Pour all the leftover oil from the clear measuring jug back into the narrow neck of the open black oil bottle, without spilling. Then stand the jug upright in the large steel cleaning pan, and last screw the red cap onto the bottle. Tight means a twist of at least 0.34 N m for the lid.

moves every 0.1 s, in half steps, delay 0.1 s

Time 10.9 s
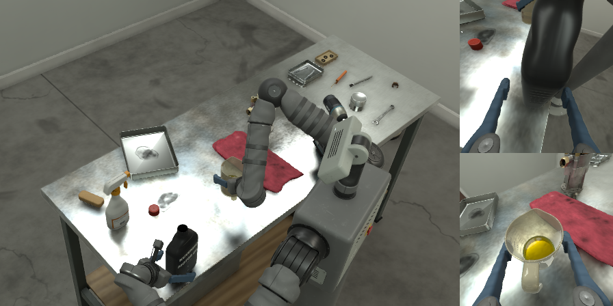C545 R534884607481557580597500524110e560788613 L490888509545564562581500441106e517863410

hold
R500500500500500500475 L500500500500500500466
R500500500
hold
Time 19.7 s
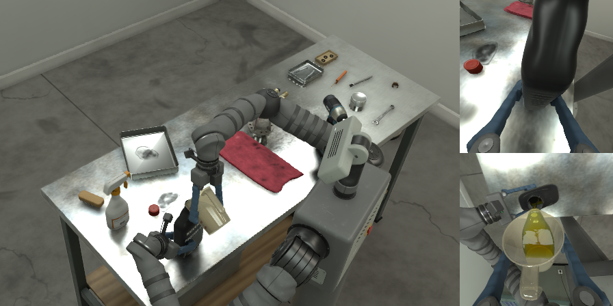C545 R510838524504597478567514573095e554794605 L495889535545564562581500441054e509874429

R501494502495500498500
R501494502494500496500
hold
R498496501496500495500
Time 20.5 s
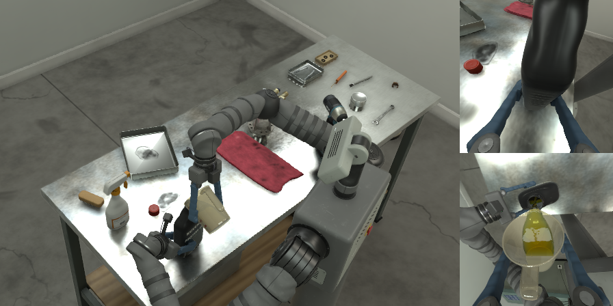C545 R510838524507596474568514572095e554795606 L495889535545564562581500441054e509874429

hold
hold
R500496500
R501496502497500499500
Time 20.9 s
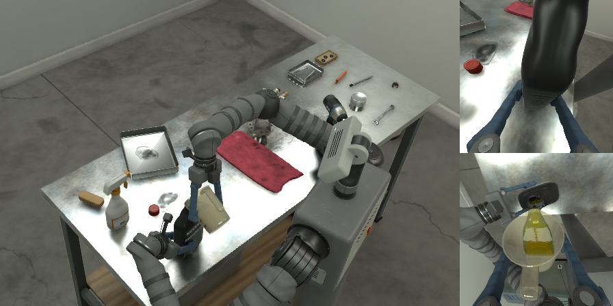C545 R510838524507596474568514572095e554795606 L495889535545564562581500441054e509874429

R501494502497500497500
R501494502494500496500
R500494500494500496500
R500494500494500496500
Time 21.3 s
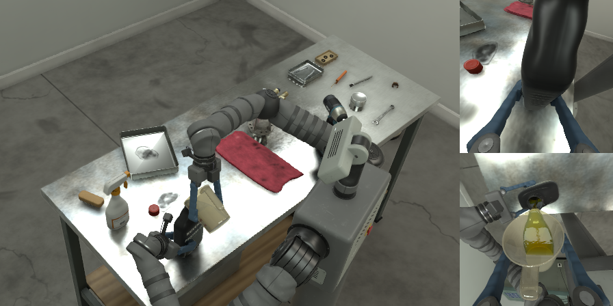C545 R510837525509596473568515572095e554795606 L495889535545564562581500441054e509874429

R500494500494500496500
R499494503496500495500
R499494503495500493500
R499494503494500494500
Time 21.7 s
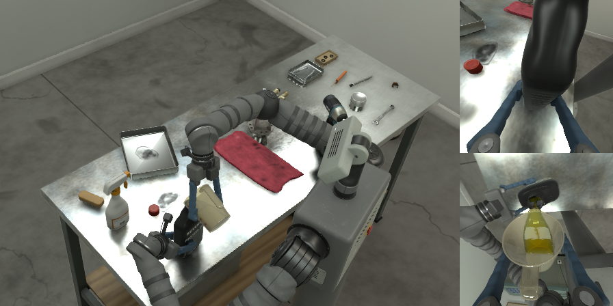C545 R510836525511595470568515571095e554796607 L495889535545564562581500441054e509874429

R498496501494500494500
R500494500494500494500
R498494501494500494500
R499494503494500494500
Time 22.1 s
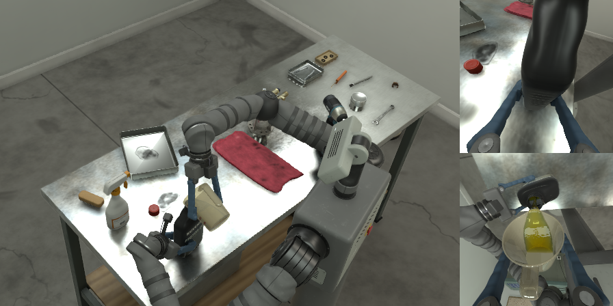C545 R510836525514593467569515571095e554797607 L495889535545564562581500441054e509874429

R499494503494500494500
R499492503494500494500
R499492503494500494500
R499492503494500494500
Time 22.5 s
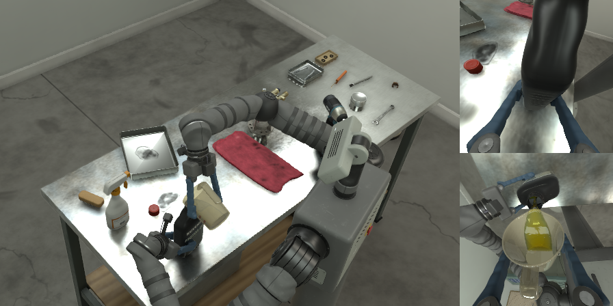C545 R510835525517592464569515571095e554798607 L495889535545564562581500441054e509874429

R499494503494500494500
R499494503492500494500
R499494503492500494500
R499494503492500494500
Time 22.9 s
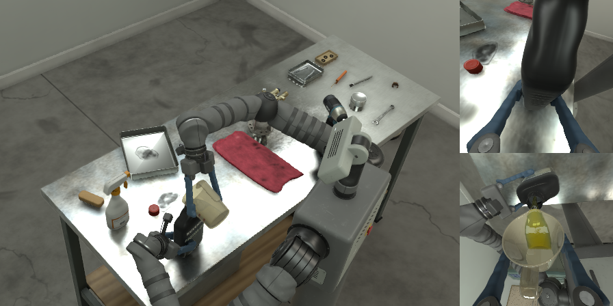C545 R509834526520589460570515570095e553799607 L495889535545564562581500441054e509874429

R497494503493500492500
R497494503493500492500
R497494503493500492500
R499492503494500494500
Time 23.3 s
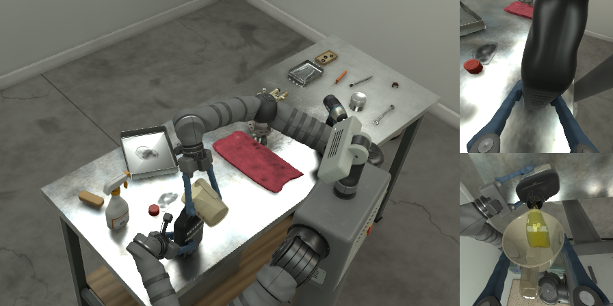C545 R509833526523587457570515569095e553801607 L495889535545564562581500441054e509874429

R497492503491500493500
R497492503491500493500
R497494503490500491500
R497492503490500491500
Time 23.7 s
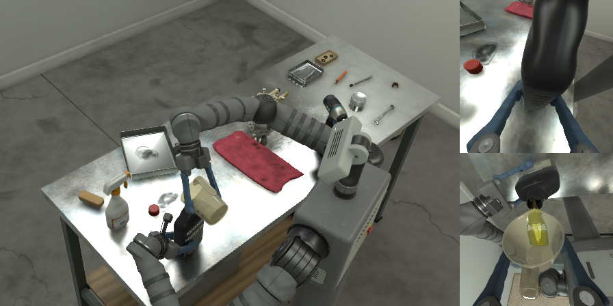C545 R508832527527584453571516569095e553802607 L495889535545564562581500441054e509874429

R497492503490500491500
R495492504490500491500
R496492506490500491500
R496492506488500489500
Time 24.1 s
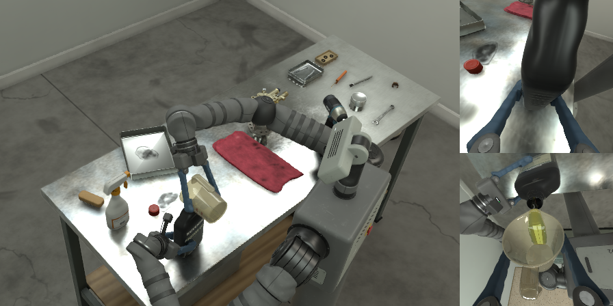C545 R508831527531580449572516568095e552803607 L495889535545564562581500441054e509874429

R496492506488500489500
R496492506487500487500
R496492506487500487500
R494492506488500489500
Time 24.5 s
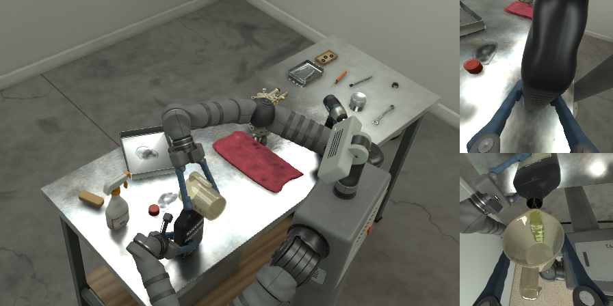C545 R507830528536574443573515567095e552805607 L495889535545564562581500441054e509874429

R494492506488500489500
R494492506490500489500
hold
R499496503494500494500
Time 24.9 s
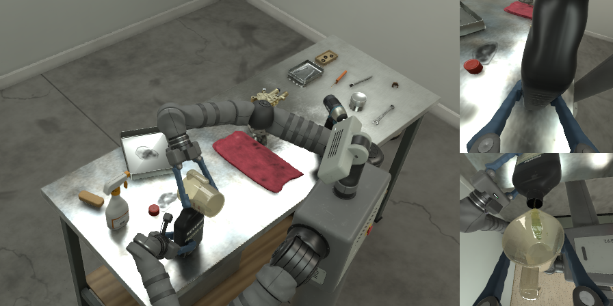C545 R506829529541568439574515566095e551806606 L495889535545564562581500441054e509874429

hold
hold
hold
hold
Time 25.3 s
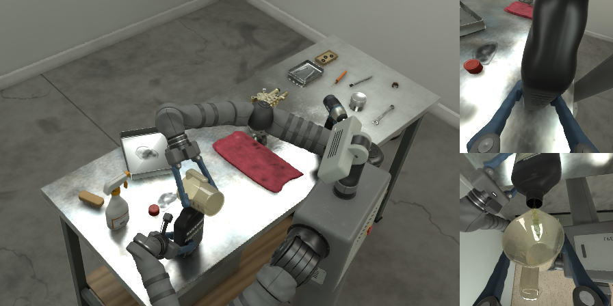C545 R506828529542566437574515566095e551807605 L495889535545564562581500441054e509874429

hold
hold
hold
hold
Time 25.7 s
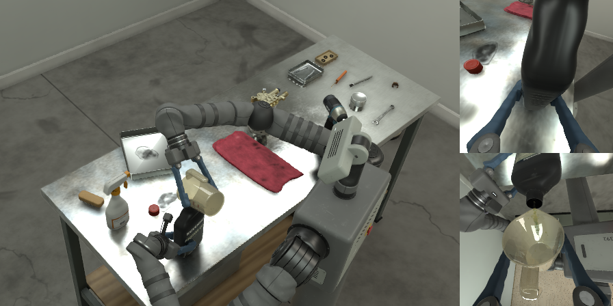C545 R506828529542566437574515566095e551807605 L495889535545564562581500441054e509874429

hold
hold
hold
hold
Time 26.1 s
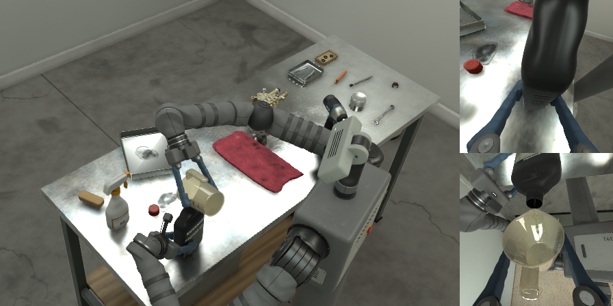C545 R506828529542566437574515566095e551807605 L495889535545564562581500441054e509874429

hold
hold
hold
hold
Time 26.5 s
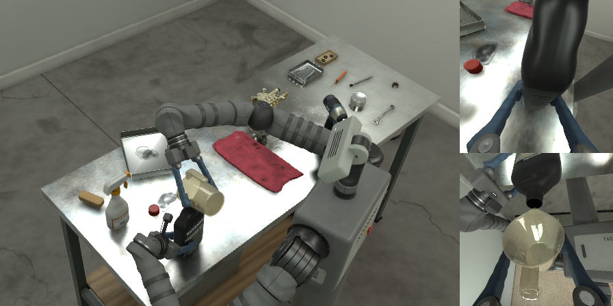C545 R506828529542566437574515566095e551807605 L495889535545564562581500441054e509874429

hold
hold
hold
hold
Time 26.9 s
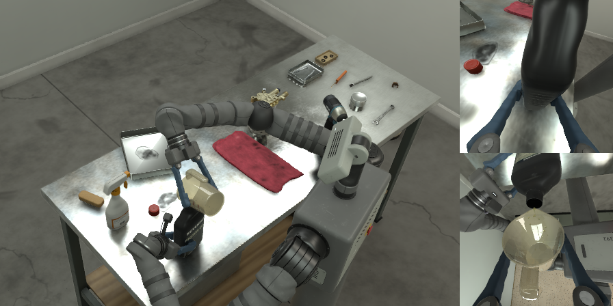C545 R506828529542566437574515566095e551807605 L495889535545564562581500441054e509874429

hold
hold
hold
hold
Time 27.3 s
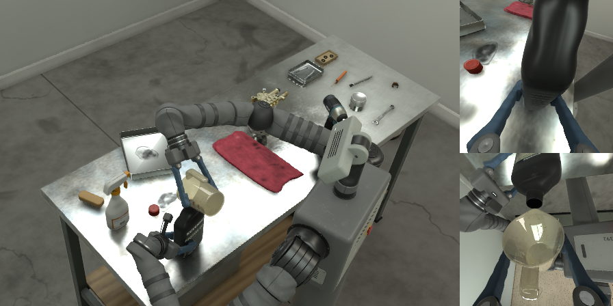C545 R506828529542566437574515566095e551807605 L495889535545564562581500441054e509874429

hold
hold
hold
hold
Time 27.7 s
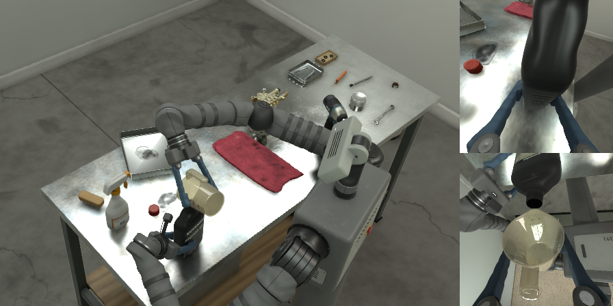C545 R506828529542566437574515566095e551807605 L495889535545564562581500441054e509874429

hold
hold
hold
hold
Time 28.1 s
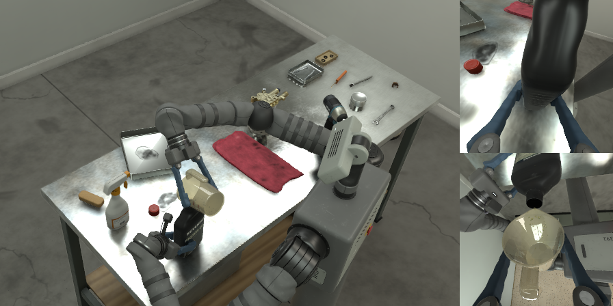C545 R506828529542566437574515566095e551807605 L495889535545564562581500441054e509874429

hold
hold
hold
hold
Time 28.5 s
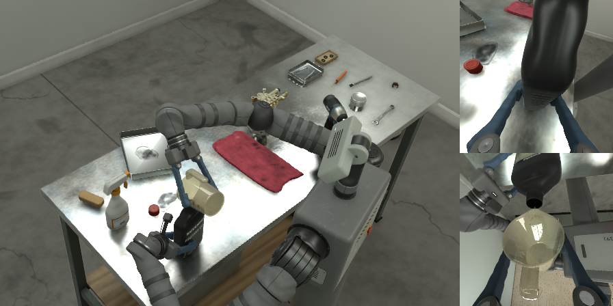C545 R506828529542566437574515566095e551807605 L495889535545564562581500441054e509874429

hold
hold
hold
hold
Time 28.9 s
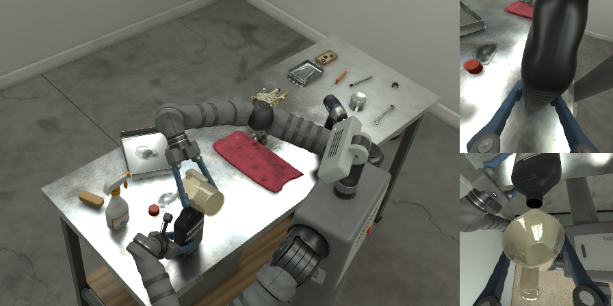C545 R506828529542566437574515566095e551807605 L495889535545564562581500441054e509874429

hold
hold
hold
hold
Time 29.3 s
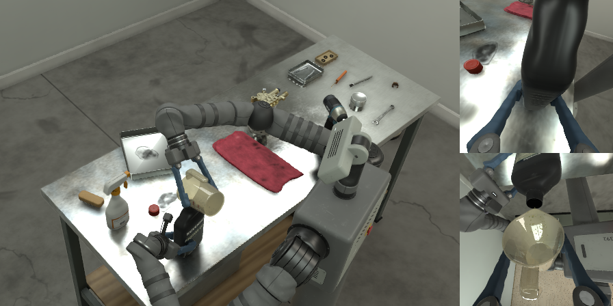C545 R506828529542566437574515566095e551807605 L495889535545564562581500441054e509874429

hold
hold
hold
hold
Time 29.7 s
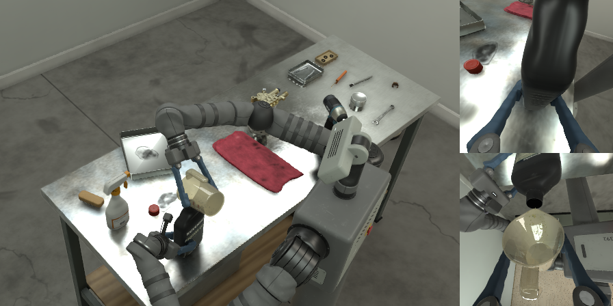C545 R506828529542566437574515566095e551807605 L495889535545564562581500441054e509874429

hold
hold
hold
hold
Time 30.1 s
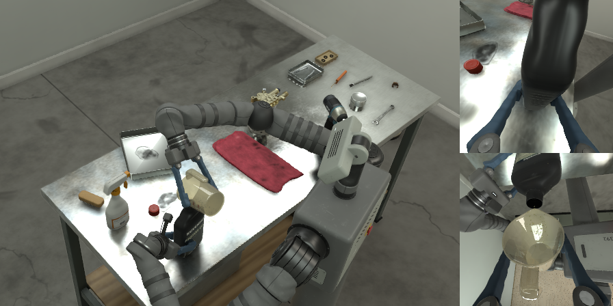C545 R506828529542566437574515566095e551807605 L495889535545564562581500441054e509874429

hold
hold
hold
hold
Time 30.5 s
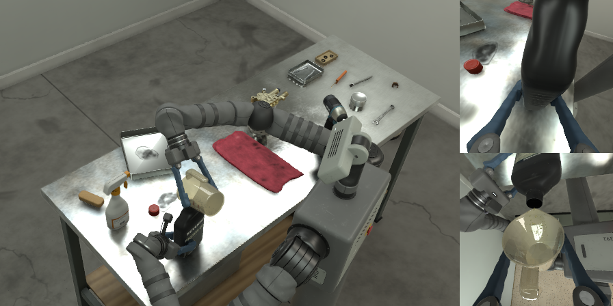C545 R506828529542566437574515566095e551807605 L495889535545564562581500441054e509874429

hold
hold
hold
hold
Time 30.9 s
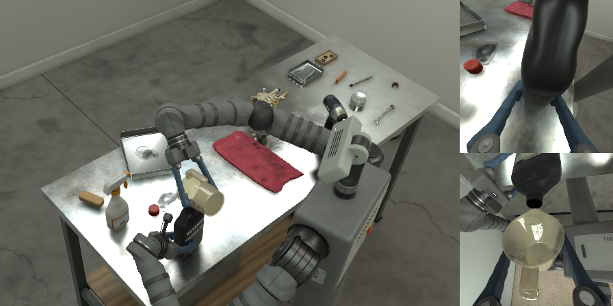C545 R506828529542566437574515566095e551807605 L495889535545564562581500441054e509874429

hold
hold
hold
hold
